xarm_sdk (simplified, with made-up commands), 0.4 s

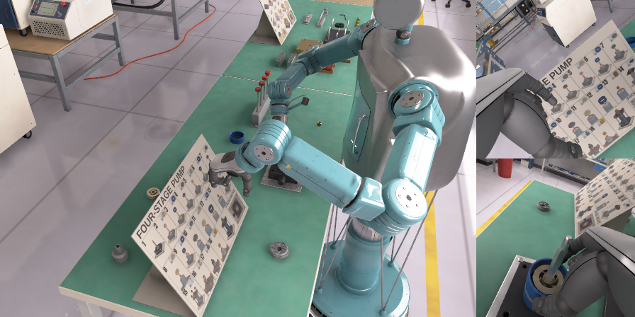R 339 -38 890, -34 18 -92, 47 88 0, 34, tips 15 13 124, 15 79 125, 6 45 62. L 506 386 1108, -4 -13 -99, -94 34 -1, 45, tips 16 -6 124, 15 -88 126, 6 -43 74. Base. Camera 457 1137 1783, 3 -79 -62, -100 -4 0
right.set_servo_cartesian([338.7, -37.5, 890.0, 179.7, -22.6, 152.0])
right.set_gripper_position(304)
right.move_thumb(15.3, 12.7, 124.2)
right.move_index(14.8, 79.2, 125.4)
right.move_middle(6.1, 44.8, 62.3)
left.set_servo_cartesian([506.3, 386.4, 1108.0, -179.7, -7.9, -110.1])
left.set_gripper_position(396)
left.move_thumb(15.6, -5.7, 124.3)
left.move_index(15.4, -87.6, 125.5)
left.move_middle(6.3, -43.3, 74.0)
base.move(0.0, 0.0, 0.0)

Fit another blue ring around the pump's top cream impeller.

right.set_servo_cartesian([338.7, -37.5, 891.7, 179.8, -22.6, 152.0])
right.set_gripper_position(404)
right.move_thumb(15.3, 5.0, 124.3)
right.move_index(14.6, 87.6, 125.6)
right.move_middle(6.1, 44.3, 66.3)
left.set_servo_cartesian([506.0, 386.1, 1106.9, -179.7, -7.9, -110.1])
left.move_thumb(15.7, -5.1, 124.3)
left.move_index(15.4, -87.7, 125.5)
left.move_middle(6.4, -43.4, 74.0)
base.move(-0.2, -0.2, 0.0)
